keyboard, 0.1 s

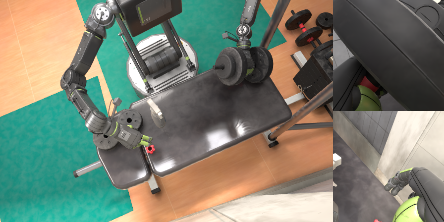R -209 1085 255, 26 95 18, 79 -11 -60, 61, tips 15 9 124, 23 85 126, 6 85 125, -10 40 66, -21 39 60. L 214 1178 536, -31 71 -63, -29 57 77, 19, tips 9 -4 126, 21 -38 69, 6 -39 69, -9 -27 67, -20 -30 66. Base. Camera 1268, -9 95 31, 100 10 0

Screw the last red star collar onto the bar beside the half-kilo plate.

R> a5 f22 s6 e1 j2 x1
